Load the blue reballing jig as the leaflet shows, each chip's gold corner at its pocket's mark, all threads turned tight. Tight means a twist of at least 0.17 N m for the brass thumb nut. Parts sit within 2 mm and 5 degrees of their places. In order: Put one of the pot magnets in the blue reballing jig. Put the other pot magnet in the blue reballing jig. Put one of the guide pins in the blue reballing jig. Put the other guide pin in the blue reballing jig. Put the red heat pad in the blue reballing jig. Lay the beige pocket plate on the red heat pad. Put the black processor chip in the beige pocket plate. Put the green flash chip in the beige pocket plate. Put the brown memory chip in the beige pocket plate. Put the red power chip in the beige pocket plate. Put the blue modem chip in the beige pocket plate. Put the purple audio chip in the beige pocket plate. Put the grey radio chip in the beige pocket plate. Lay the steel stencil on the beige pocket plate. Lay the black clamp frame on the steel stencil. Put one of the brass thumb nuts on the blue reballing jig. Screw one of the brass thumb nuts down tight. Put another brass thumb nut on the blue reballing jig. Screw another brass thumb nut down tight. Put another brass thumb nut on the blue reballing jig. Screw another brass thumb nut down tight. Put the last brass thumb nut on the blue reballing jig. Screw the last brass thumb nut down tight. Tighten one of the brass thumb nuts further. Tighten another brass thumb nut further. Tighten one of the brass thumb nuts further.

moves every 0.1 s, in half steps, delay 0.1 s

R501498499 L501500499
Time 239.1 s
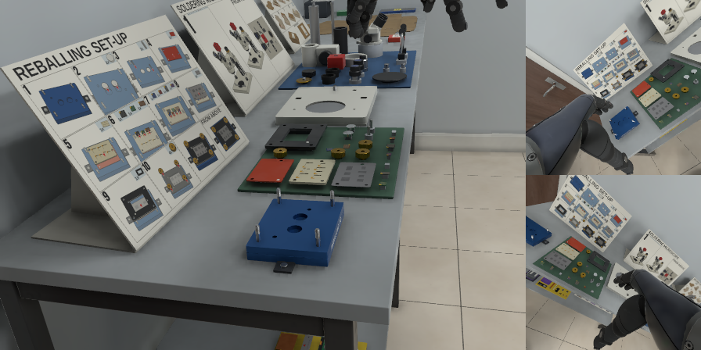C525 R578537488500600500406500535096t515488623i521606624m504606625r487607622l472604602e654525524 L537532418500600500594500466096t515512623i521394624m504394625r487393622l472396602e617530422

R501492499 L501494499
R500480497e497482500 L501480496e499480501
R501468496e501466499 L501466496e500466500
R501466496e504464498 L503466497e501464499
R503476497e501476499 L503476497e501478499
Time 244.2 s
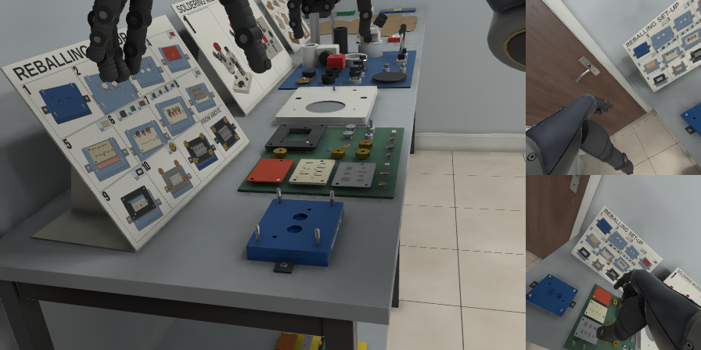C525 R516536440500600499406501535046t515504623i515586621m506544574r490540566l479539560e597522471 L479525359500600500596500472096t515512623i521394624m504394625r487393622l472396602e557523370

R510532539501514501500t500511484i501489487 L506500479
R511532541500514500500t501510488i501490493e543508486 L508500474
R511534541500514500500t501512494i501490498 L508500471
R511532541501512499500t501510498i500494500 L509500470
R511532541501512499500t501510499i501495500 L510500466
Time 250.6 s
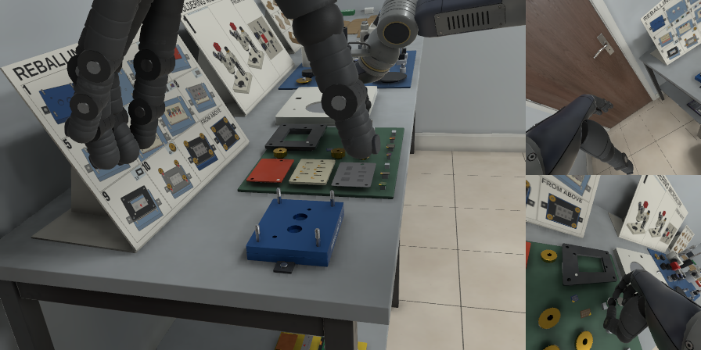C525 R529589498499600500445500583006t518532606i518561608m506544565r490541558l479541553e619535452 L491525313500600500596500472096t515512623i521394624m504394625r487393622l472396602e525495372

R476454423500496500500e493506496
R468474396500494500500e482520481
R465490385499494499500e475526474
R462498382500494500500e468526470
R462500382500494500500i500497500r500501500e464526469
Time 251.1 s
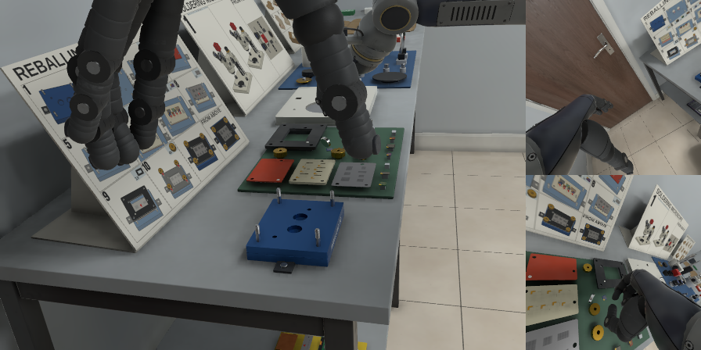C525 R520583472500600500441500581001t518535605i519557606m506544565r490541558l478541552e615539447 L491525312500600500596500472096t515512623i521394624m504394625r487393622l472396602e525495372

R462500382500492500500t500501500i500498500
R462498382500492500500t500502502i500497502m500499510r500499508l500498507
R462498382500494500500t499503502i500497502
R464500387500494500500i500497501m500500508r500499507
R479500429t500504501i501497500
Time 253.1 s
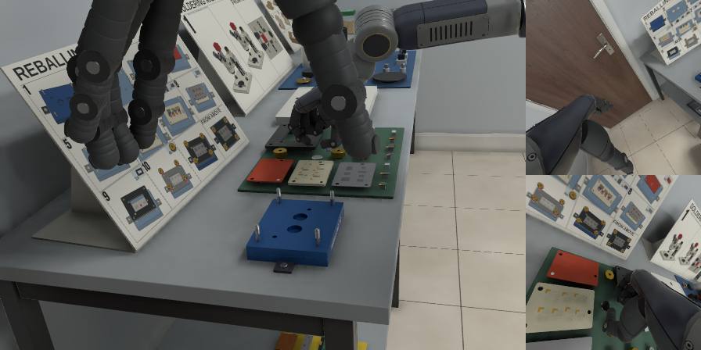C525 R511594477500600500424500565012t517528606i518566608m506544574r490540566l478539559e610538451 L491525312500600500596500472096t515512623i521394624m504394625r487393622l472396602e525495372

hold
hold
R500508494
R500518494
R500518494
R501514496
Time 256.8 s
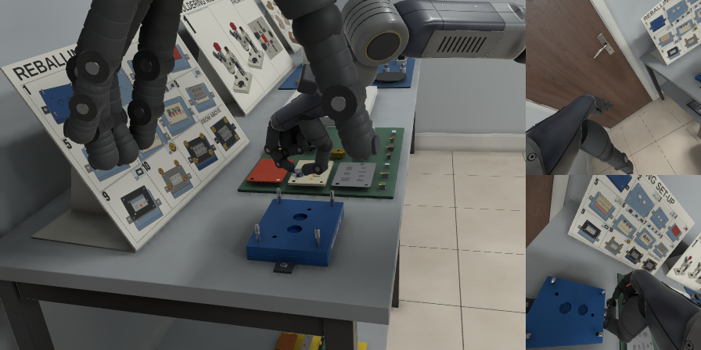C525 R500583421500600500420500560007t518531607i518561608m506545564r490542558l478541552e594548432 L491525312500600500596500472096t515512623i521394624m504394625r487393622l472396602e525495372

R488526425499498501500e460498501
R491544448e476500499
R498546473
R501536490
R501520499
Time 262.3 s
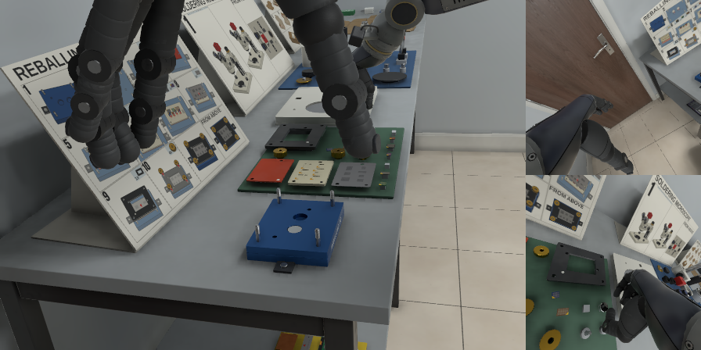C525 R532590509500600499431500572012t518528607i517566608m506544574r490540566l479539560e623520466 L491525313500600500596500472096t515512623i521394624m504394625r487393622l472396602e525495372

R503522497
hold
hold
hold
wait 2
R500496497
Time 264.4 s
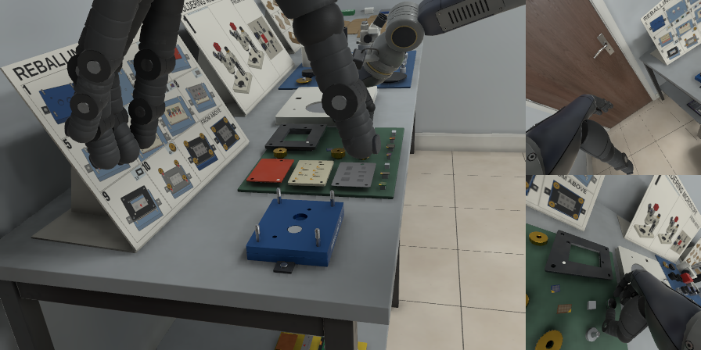C525 R531597508500600500431500572011t518528607i517565608m506544574r490540566l479539560e621523465 L491525312500600500596500472096t515512623i521394624m504394625r487393622l472396602e525495372

Ri501494500
Ri500494500
Rt500499499i500498499
Rt500502497i501497497m500500498r500500498l500500498
Rm500500497r500500497
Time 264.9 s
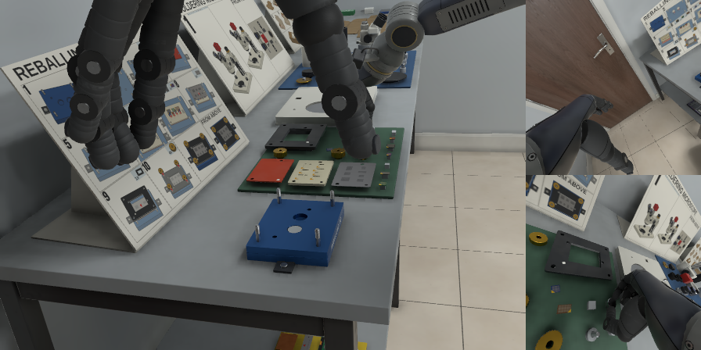C525 R532597508500600500431500572007t518530607i518560608m506544573r490540565l479539559e621523465 L491525312500600500596500472096t515512623i521394624m504394625r487393622l472396602e525495372

Rt500505498i501496498m500500497l500500497
Rm500500497r500500497
Rm500500497r500500497l501501498
Rm500500497l501501498
R500496497m500500497r500500497l500501498
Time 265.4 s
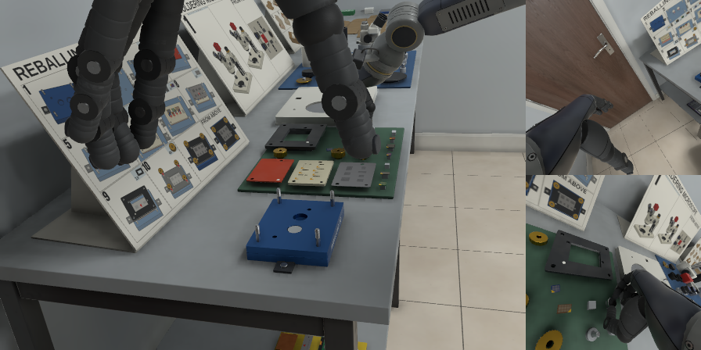C525 R532597508500600500431500572006t518531607i518561608m507544568r490540561l479540555e621523465 L491525312500600500596500472096t515512623i521394624m504394625r487393622l472396602e525495372

R500488497
R501476499m500500497r499501498l500500498
R501458499
R497444489
R487444455500498500500m500501499r500501499l500501499
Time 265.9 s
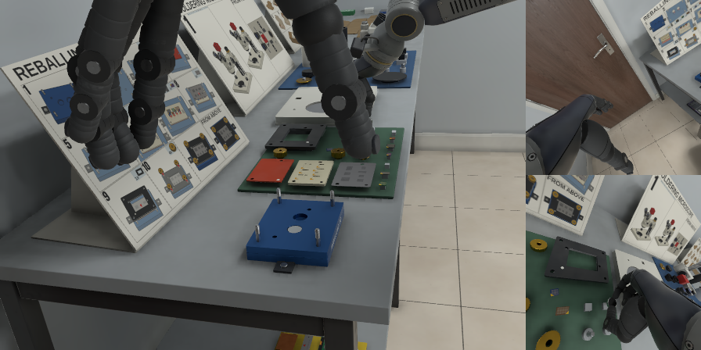C525 R531589508500600500431500572006t518531607i518561608m507544565r490541558l479540553e623520465 L491525313500600500596500472096t515512623i521394624m504394625r487393622l472396602e525495372

R475456419500496500500e501506493
R467476395500494500500
R464490387500494500500
R462498382500494500500
R462498382500492500500e465536478
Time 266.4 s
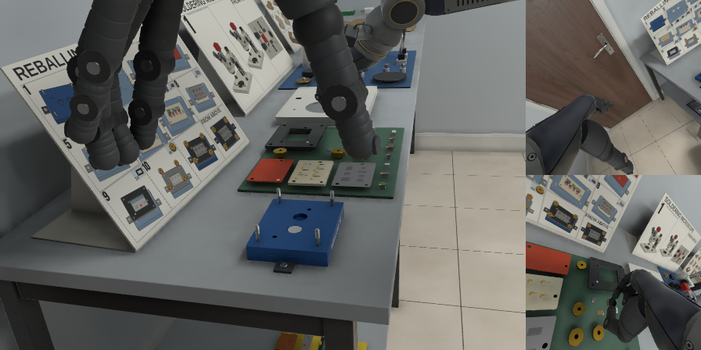C525 R522583481499600500428500569007t518531607i518561608m507545564r490542558l478541552e621528460 L491525312500600500596500472096t515512623i521394624m504394625r487393622l472396602e525495372

R462498382500492500500e460534482
R462500382500494500500e453536478
R462500382499494499500
R462498382499492499500
R464498381500492500500
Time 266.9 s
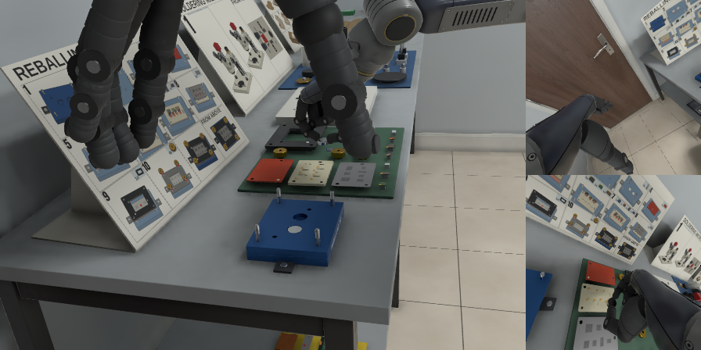C525 R511583449500600499423500564007t518531607i518561608m507545564r490542558l478541552e608537453 L491525312500600500596500472096t515512623i521394624m504394625r487393622l472396602e525495372

R464498381500494500500
R462500382500494500500
R464506389500494500500
R475528416500496500500
R485548445
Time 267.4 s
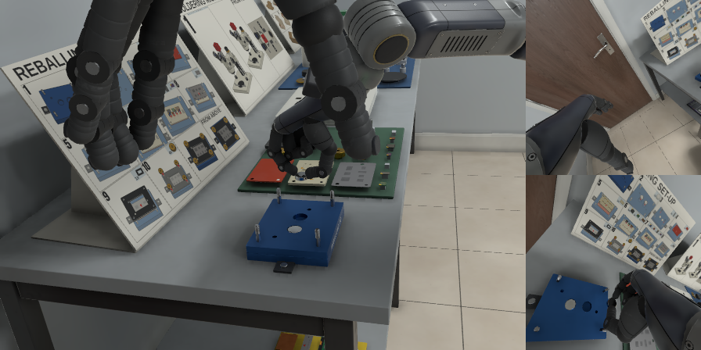C525 R501586420501600500420501560007t518531607i518561608m507545564r490542558l478541552e594547437 L491525312500600500596500472096t515512623i521394624m504394625r487393622l472396602e525495372

R494546475501498501500e493502490
R500536492
R503520500
R503506500499500501500
hold
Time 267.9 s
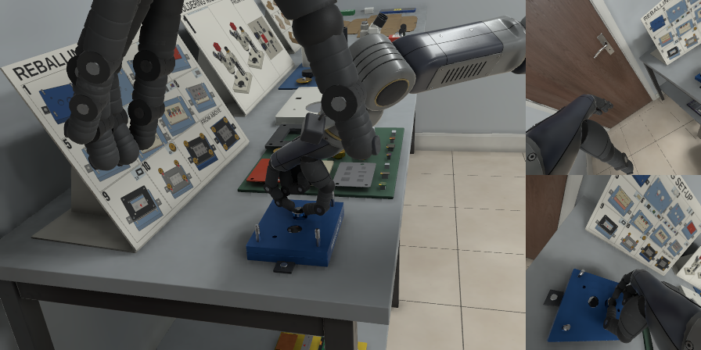C525 R500594417500600500420500559007t518531607i518561608m507545564r490542558l478541552e593547436 L491525312500600500596500472096t515512623i521394624m504394625r487393622l472396602e525495372

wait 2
R501500499
R501502499
R503504500
R503506500
R503506500
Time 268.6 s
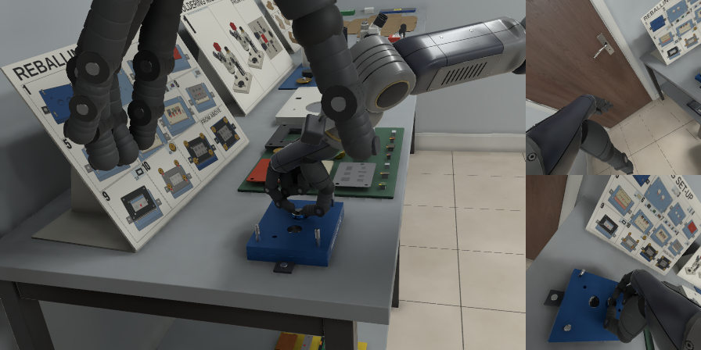C525 R500595417500600500420500560007t518531607i518561608m507545564r490542558l478541552e593547436 L491525312500600500596500472096t515512623i521394624m504394625r487393622l472396602e525495372

R501504499
hold
hold
hold
Rt500502499i500497499
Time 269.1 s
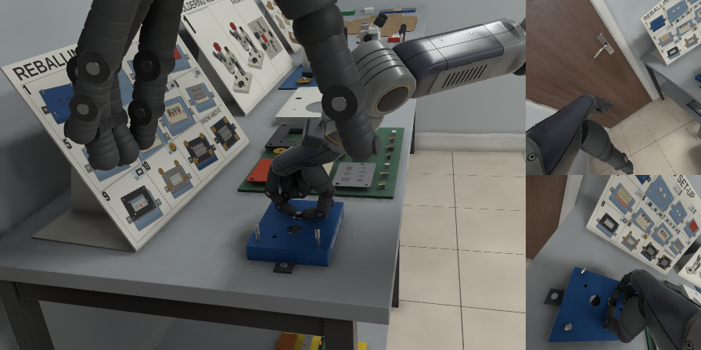C525 R500596417500600500420500559007t518531607i518561608m507545564r490542558l478541552e593547436 L491525312500600500596500472096t515512623i521394624m504394625r487393622l472396602e525495372

Rt501500500i500499500
Rt500498500i500502500
Rt500497501i500503500
Rt500496500i500504500
Rt499498500i499503500m500499504r500500503l500498502
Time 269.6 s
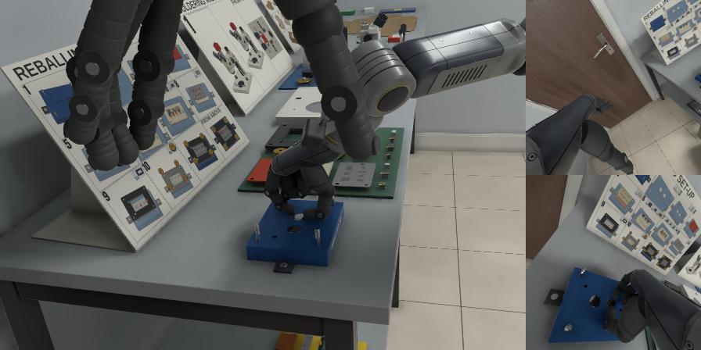C525 R500596417500600500420500559010t518529607i518563608m507545564r490542558l478541552e593547436 L491525312500600500596500472096t515512623i521394624m504394625r487393622l472396602e525495372

Rm500499507r500500504l501498503
Rt499501499m500499507r500499503l501498503
R503492500m500500506r500500502l501500505
R503480500r500500502l500501503
R501468499r500500502l500500503
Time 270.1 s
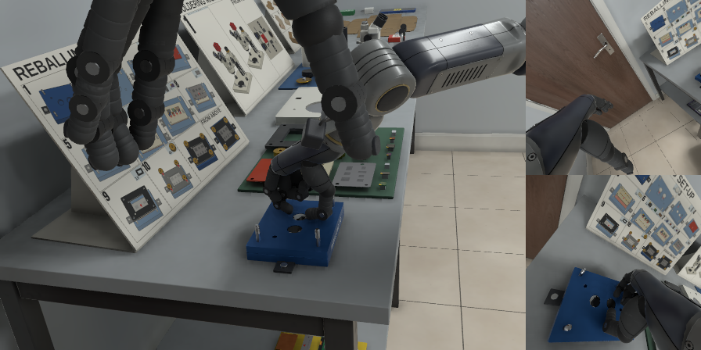C525 R500594417500600500420500559011t517528606i517565608m507543572r490541562l479539557e593547436 L491525312500600500596500472096t515512623i521394624m504394625r487393622l472396602e525495372

R501462499m500500501r500500502l500500502
R501468499r500500502
R503482500r500500502
hold
Rr500499501
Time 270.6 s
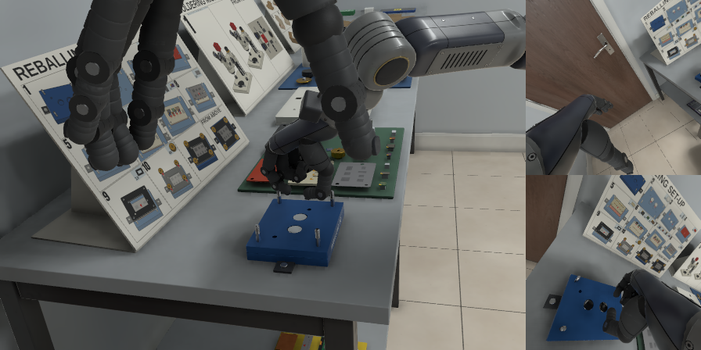C525 R500587417500600500420500559011t517528606i517565608m507543574r490541565l479539560e593547436 L491525312500600500596500472096t515512623i521394624m504394625r487393622l472396602e525495372

Rr500499501
hold
hold
R503502500
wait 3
Rt501499502i500502502
Rt501493509i498509510
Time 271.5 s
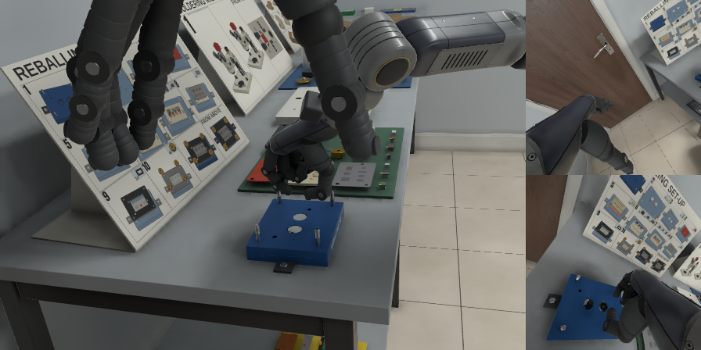C525 R500588417500600500420500559011t517528607i517566609m507543574r490540566l479539560e593547436 L491525312500600500596500472096t515512623i521394624m504394625r487393622l472396602e525495372

Rt501480517i497524517
Rt500470516i498532513
Rt498469508i500526505
Rt498478500i501515499
Rt498489498i501507499
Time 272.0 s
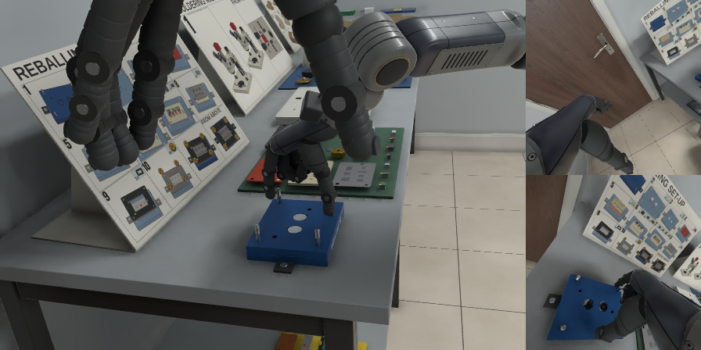C525 R500588417500600500420500559065t517492624i515602625m507543574r490540566l479539560e593547436 L491525312500600500596500472096t515512623i521394624m504394625r487393622l472396602e525495372

Ri500504499
hold
Rt500502500i500497501
R503488500t500514502i500486502
R503474500t500517501i500483501
R509468514t499515501
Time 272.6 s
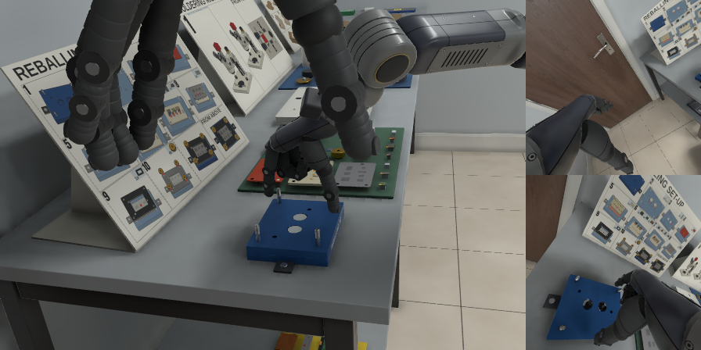C525 R501585417500600500420500559054t516499625i515593626m507543574r490540566l479539560e593547436 L491525312500600500596500472096t515512623i521394624m504394625r487393622l472396602e525495372

R517468535501500501500t499511500i500490500e515492525
R524476550t500513500i500487500e527486539
R530490558501500501500t500513500i500487500
R530498561501500501500t500511500i500488500
R530500561501500501500t500509500i500488500
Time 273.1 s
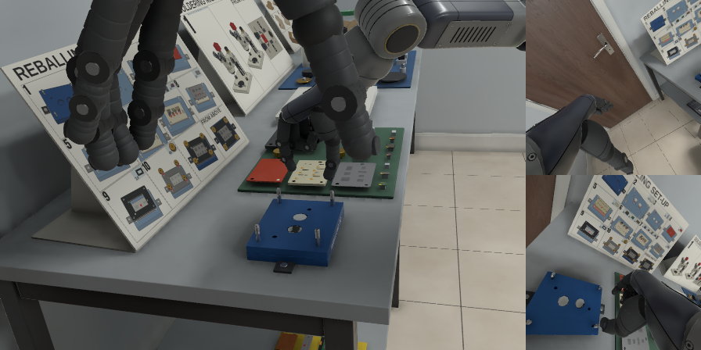C525 R507581431498600501420498559026t515518625i515575625m507543574r490540566l479539560e601543446 L491525312500600500596500472096t515512623i521394624m504394625r487393622l472396602e525495372

R532500560501500501500t500508500i500488500
R532500560501500501500t500510500i500495500
R532498560501500501500t500504500i500495500
R532498560501500501500t500505500
R532498560501500501500t500504499i500494499e538456541
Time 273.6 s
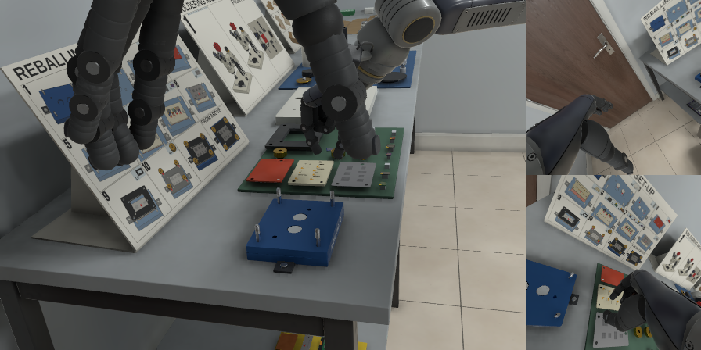C525 R515581447497600502420496559011t515528625i515564626m507543574r490540566l479539560e613534456 L491525312500600500596500472096t515512623i521394624m504394625r487393622l472396602e525495372

R530498561501500501500t501515495i502485495m500500498r500500498l500500498e534444551
R529498560500500503500t500502500i500501500m500500501r500500501l501500500e531438551
R530500558500500503500i500504501r500500501e528436546
R532498560503500503500r500500501l500500501e531444532
R530498561e530450523
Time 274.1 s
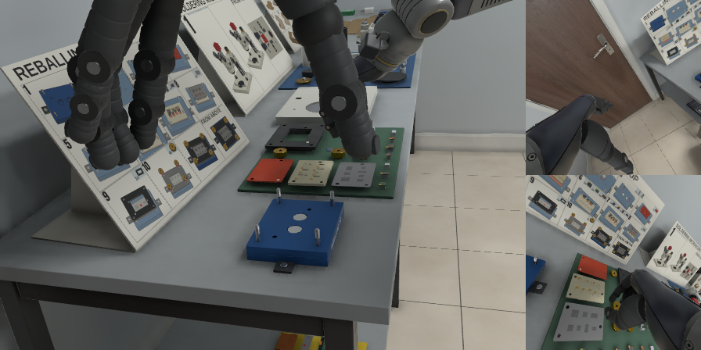C525 R523581464495600503420494559005t515532624i516561625m507543575r490540566l479539560e622518468 L491525313500600500596500472096t515512623i521394624m504394625r487393622l472396602e525495372

R530498561501500501500i499501500e524442528
R530498558501500501500e522442523
R530498558e524454512
R530500558501500501500e524462506
R530498558503500503500e521462506
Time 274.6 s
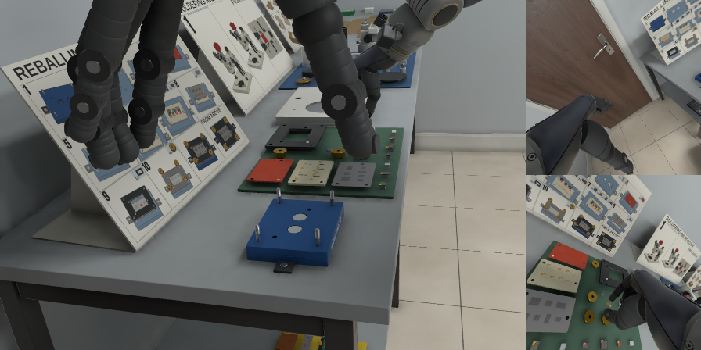C525 R531581481494600505420492559006t515532625i515562625m507543575r490540566l479539560e629504472 L491525313500600500596500472096t515512623i521394624m504394625r487393622l472396602e525495372

R530498558
R529504557501502501500
R527514556500502503500
R521524539500500503500
R510530515
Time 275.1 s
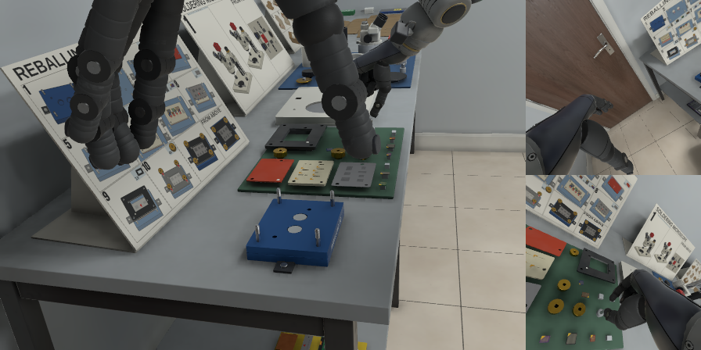C525 R538584496492600505420490559006t515532625i515562625m507543575r490540566l479539560e633498473 L491525313500600500596500472096t515512623i521394624m504394625r487393622l472396602e525495372

R503524500
hold
R500500497
hold
hold
R503506497
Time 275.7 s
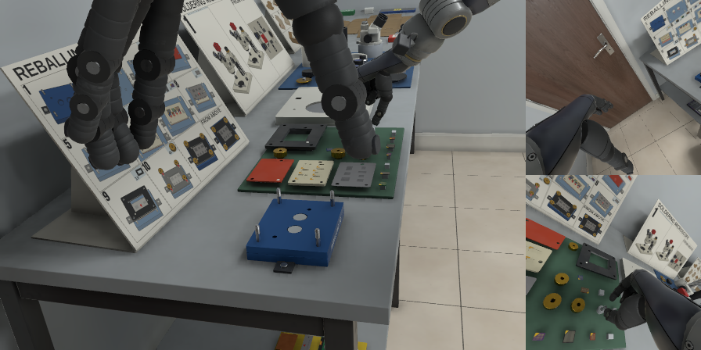C525 R538587496492599506420490559006t515532625i515562625m507543575r490540566l479539560e632501472 L491525312500600500596500472096t515512623i521394624m504394625r487393622l472396602e525495372

R501516496
R501520496
R500518497
R501512499
hold
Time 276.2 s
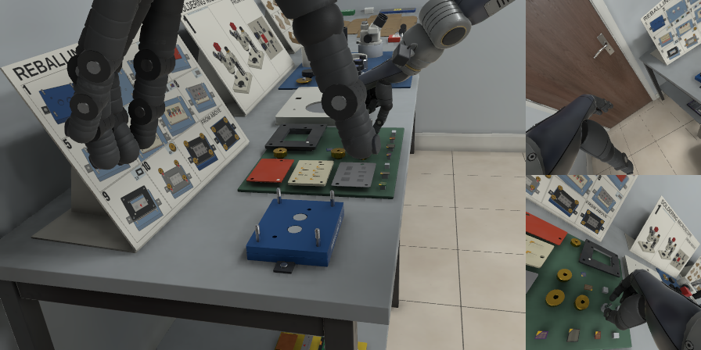C525 R538592496492599506420490559006t515532625i515562625m507543575r490540566l479539560e632505470 L491525313500600500596500472096t515512623i521394624m504394625r487393622l472396602e525495372

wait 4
R500496497
hold
hold
Rt500502500
Rt500506500i500496501
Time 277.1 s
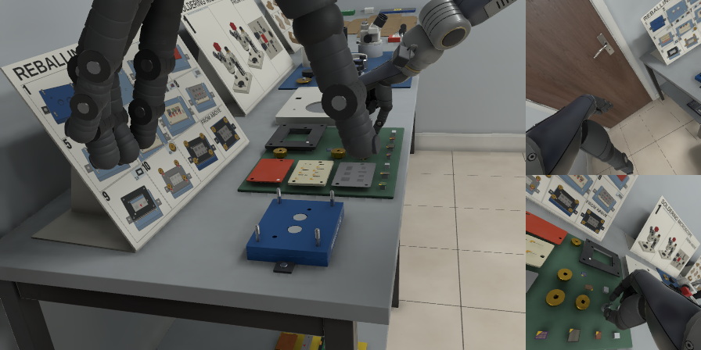C525 R538592496492599506420490559006t515532625i515562625m507543575r490540566l479539560e632505470 L491525312500600500596500472096t515512623i521394624m504394625r487393622l472396602e525495372

hold
Ri501495500
Rt500504499i501495499m500500499
Rt500501500i501498500
Ri500499500
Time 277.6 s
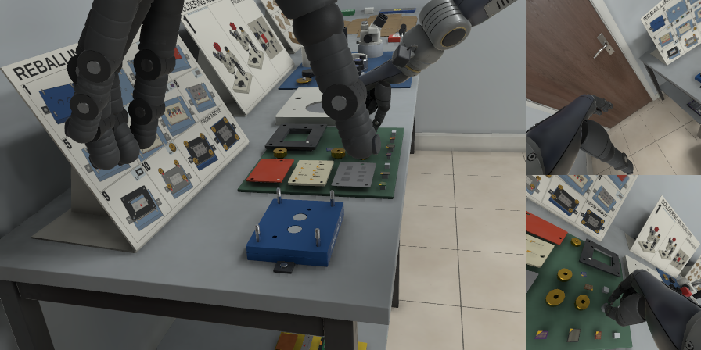C525 R538592496492599506420490559000t515537625i516557626m507543574r490540566l479539560e632505470 L491525312500600500596500472096t515512623i521394624m504394625r487393622l472396602e525495372

Rt500501500
hold
Rt500501499
R501490499
R500480497t500501499i500499499
R501464496
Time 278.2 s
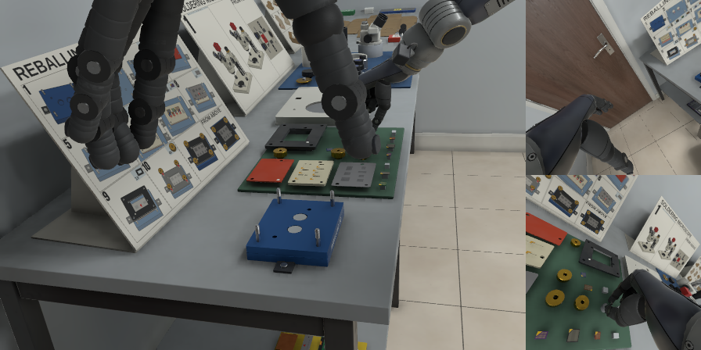C525 R538590496491599506420490559000t515537624i516557626m507543574r490540566l479539560e632504471 L491525313500600500596500472096t515512623i521394624m504394625r487393622l472396602e525495372

R500450494t500502500i500498500e503462514
R488448469t500501500i500498500e500474511
R468456432t501505498i501494498m500500499r500500498l500500499e492506503
R454470405t501506498m500500497r500500497l501500497e479542494
R445486391e463566490
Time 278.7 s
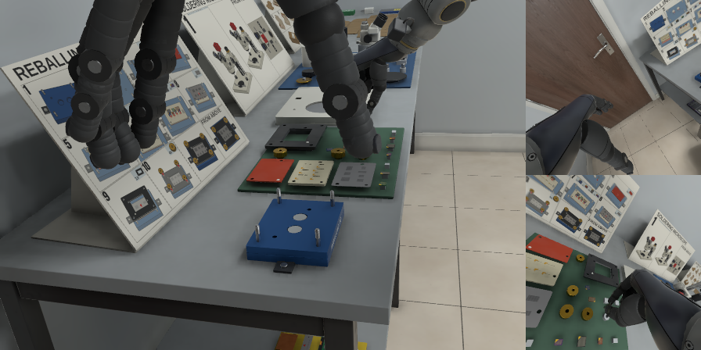C525 R532579483491599506420490559000t515538624i516555625m507544573r490540564l479539559e631503472 L491525312500600500596500472096t515512623i521394624m504394625r487393622l472396602e525495372

R442498386m500500497r500500497e449578488
R442500386t500507498i501494498m500500497r500500497l500500498e437580482
R444498384m500500497l500500498e427578478
R444498384m500500497r500500497l500500498e418576473
R445498386m500500497l500501498e412574462
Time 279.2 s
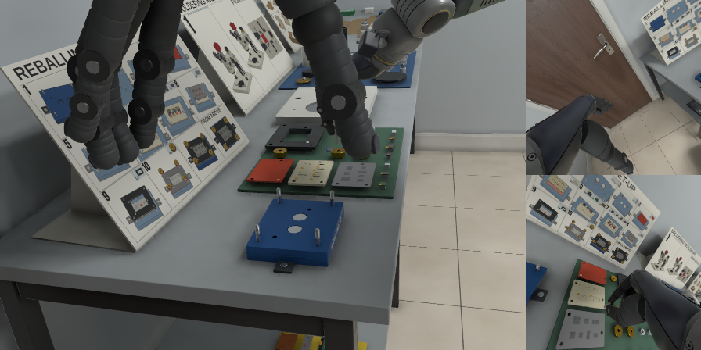C525 R517578456492599505420490559000t515538624i516555625m507544569r490540561l479539555e618520468 L491525313500600500596500472096t515512623i521394624m504394625r487393622l472396602e525495372

R445500386e409570451
R442500386501500501500m500500497r500501498l500501498
R442498386
R450498393
R457498405t501506498m500501499r499501499l500501499e443544411
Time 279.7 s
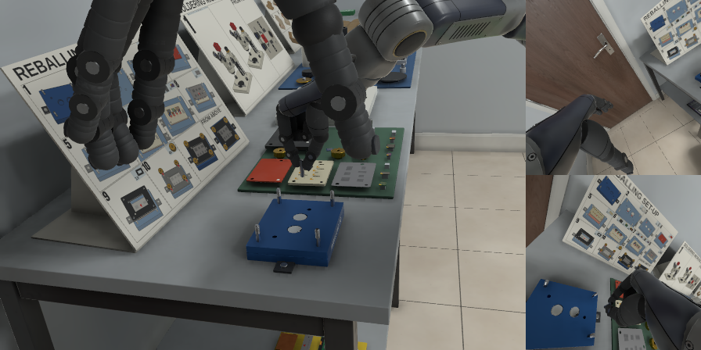C525 R500578423492599506420490559000t515538624i516555625m507544565r490541558l478541553e590541449 L491525312500600500596500472096t515512623i521394624m504394625r487393622l472396602e525495372

R462500418
R466514425
R468526432
R479532455
R492532482
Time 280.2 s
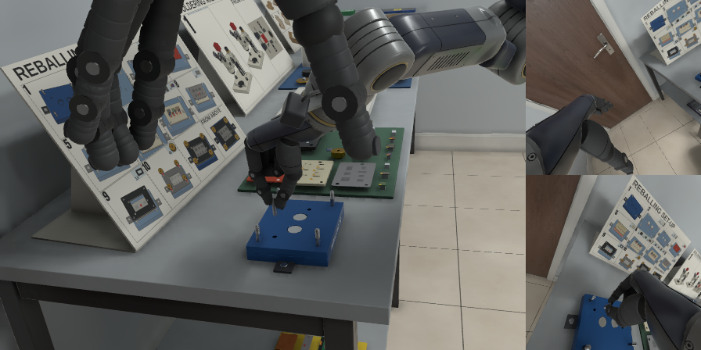C525 R491582405492599507420489559000t515538624i516555625m507545564r490542557l478541552e578545437 L491525312500600500596500472096t515512623i521394624m504394625r487393622l472396602e525495372

R501522496
hold
hold
hold
R501502499499500499500
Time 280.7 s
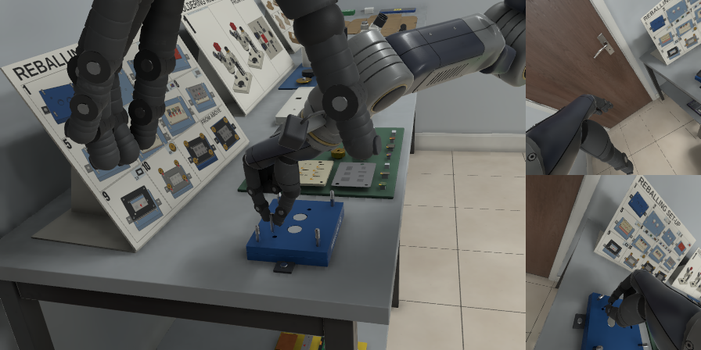C525 R491586404491599506420489559000t515538624i516555625m507545564r490542557l478541552e578545436 L491525312500600500596500472096t515512623i521394624m504394625r487393622l472396602e525495372

R503504500
R503504500
R503504500
R501504499
R501504499
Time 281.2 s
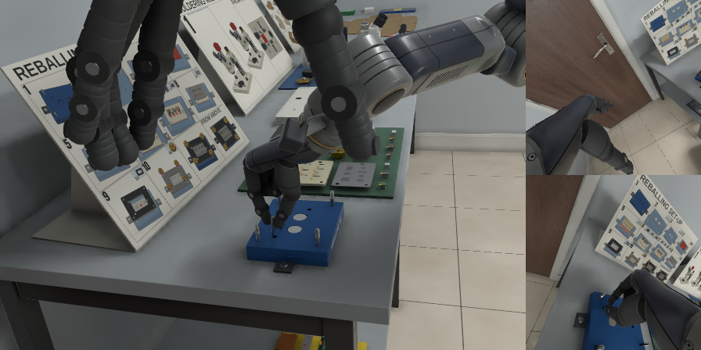C525 R491588404492600506420490559000t515538624i516555625m507545564r490542557l478541552e578545436 L491525312500600500596500472096t515512623i521394624m504394625r487393622l472396602e525495372

R501504499
R503504500
R503504500
hold
hold
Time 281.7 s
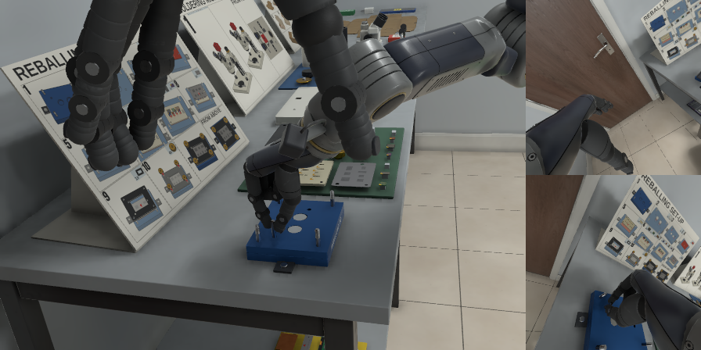C525 R491589404492600506420490559000t515538624i516555625m507545564r490542557l478541552e578545435 L491525312500600500596500472096t515512623i521394624m504394625r487393622l472396602e525495372

hold
hold
R501500501
hold
R503500500
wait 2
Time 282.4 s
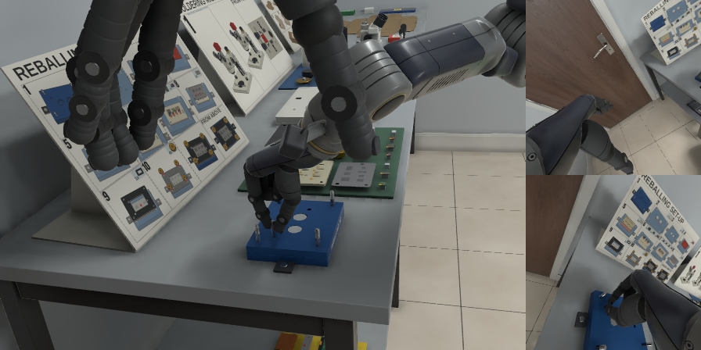C525 R491589404492600506420490559000t515538624i516555625m507545564r490542557l478541552e578545435 L491525312500600500596500472096t515512623i521394624m504394625r487393622l472396602e525495372

R501502499
R501506499
R503506500
R503504500
hold
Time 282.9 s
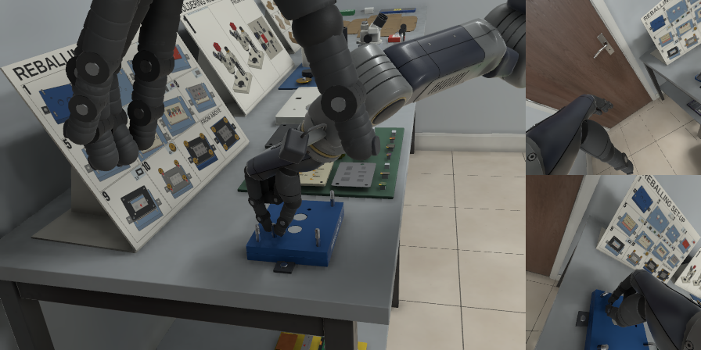C525 R491590404492600506420490559000t515538624i516555625m507545564r490542557l478541552e579546435 L491525312500600500596500472096t515512623i521394624m504394625r487393622l472396602e525495372

hold
R500500500
hold
Rt501505499i500495499r500501500
Rt500502500i500498500r500501500
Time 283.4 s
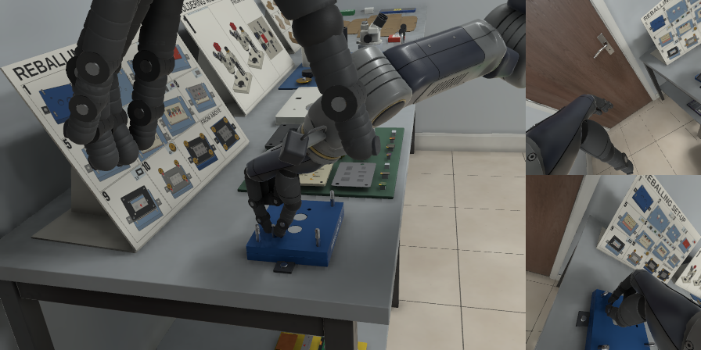C525 R491591404492600506420490559000t515538624i516555625m507545564r490542557l478541552e579546435 L491525312500600500596500472096t515512623i521394624m504394625r487393622l472396602e525495372

R503500500t500499500i500501500r500499500
Rt500498500i500502500r500499500
Rt500497499i500503499
Rt500496500i499504500
hold
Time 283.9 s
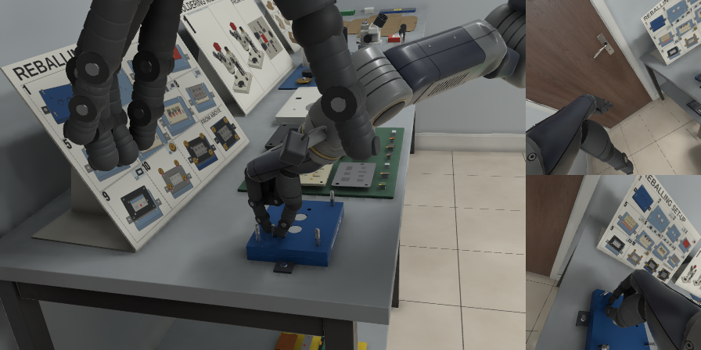C525 R491591404492600506420490559000t515536624i516557625m507545564r490541557l478541552e579546435 L491525312500600500596500472096t515512623i521394624m504394625r487393622l472396602e525495372

Rm500500502r500500502l500500501
R501496499t500498500
R501482499t500498500i500501500e493496507
R503466503m500500502r500500502l500500502e495494511
R514456524i500501500r500500503e516498512
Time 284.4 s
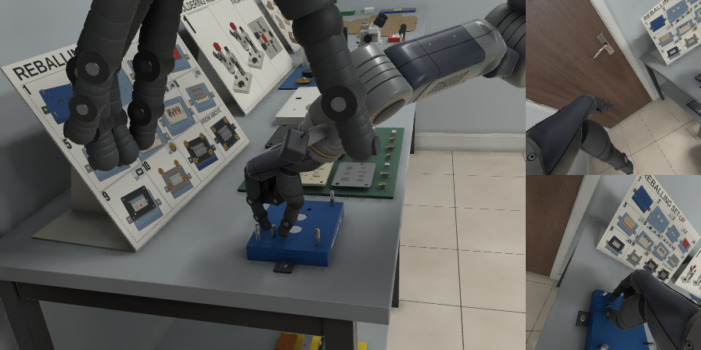C525 R491588404492599506420490559005t515533624i516561625m507545566r490541559l478541553e578545436 L491525312500600500596500472096t515512623i521394624m504394625r487393622l472396602e525495372

R524452544i500501500m500498505r500500504l501498503e539504514
R530466564t501499501l501499503e552500527
R535486574m499499504r500500502e546482559
R541498582500500500500t500499500r500500502l500500502e546468579
R548502597m500500502r500500502l500500502e562458583
